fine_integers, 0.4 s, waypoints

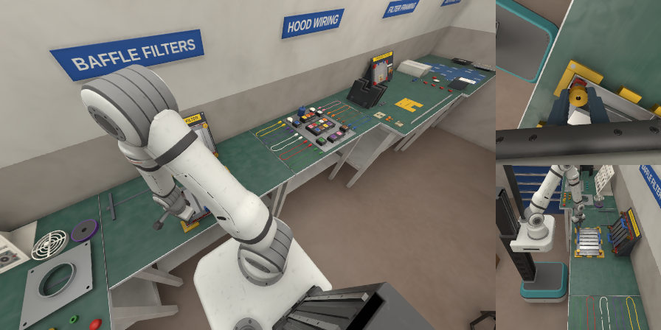R 372 173 53, 0 -1 -100, 84 54 0, 24. Base. Camera -12 107 769, 53 -36 -77, -56 -83 0
37249,17339,5286,14970,27539,-129,2441,0,0,0

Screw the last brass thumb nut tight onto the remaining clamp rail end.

37185,17421,5282,25607,18063,-22,1995,0,0,0
